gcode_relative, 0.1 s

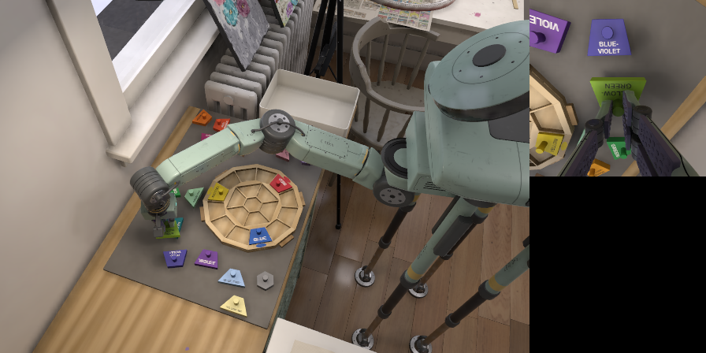R 844 176 99, 5 -15 -99, 97 25 1, 12. Base. Camera 492 725 1172, 8 -57 -82, -99 -16 2

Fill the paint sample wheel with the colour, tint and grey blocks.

G91 G1 X-15.7 Y-13.5 Z0.0 A0.1 B-0.2 C-10.4 S0.0
